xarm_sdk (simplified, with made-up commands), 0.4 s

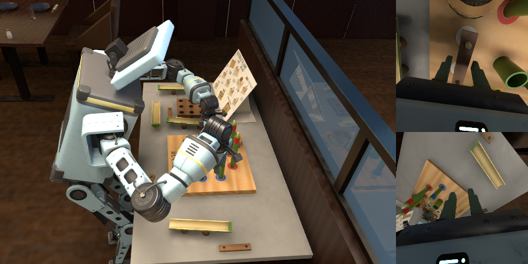R 431 -396 320, 14 11 -98, -68 -71 -18, 26. L 504 44 84, 1 0 -100, -11 -99 0, 42. Base. Camera 134 -1195 1193, 19 74 -64, 98 -21 5
right.set_servo_cartesian([431.1, -396.0, 319.9, -169.8, -1.5, -44.3])
right.set_gripper_position(201)
left.set_servo_cartesian([503.9, 44.5, 84.5, -179.8, -0.7, -6.5])
left.set_gripper_position(322)
base.move(0.0, 0.0, 0.0)

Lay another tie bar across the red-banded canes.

right.set_servo_cartesian([433.3, -404.6, 308.1, -170.3, -1.4, -52.3])
left.set_servo_cartesian([502.7, 47.0, 108.1, -179.8, -0.9, -6.5])
